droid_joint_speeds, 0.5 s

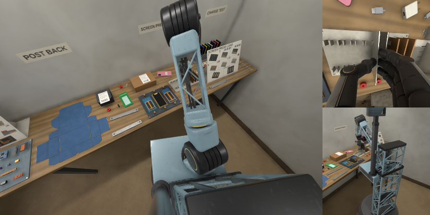R joints -14 44 -28 99 9 34 56, 774 -147 77, 10 -26 -96, 34 -90 28, 0, tips 0 -10 175, 30 11 178, 0 11 178, -30 11 178. Torso joints 489. Base. Camera 8 194 806, 52 -7 -85, -14 -99 0

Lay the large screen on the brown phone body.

[-0.09, -0.12, -0.07, 0.04, -0.05, 0.09, 0.04, 1.00, 0.000, 0.000, 0.000, 0.000, 0.000, 0.000, 0.000, 0.000, 0.000, 0.000, 0.000, 0.000, 0.000, 0.000, 0.000, 0.000]
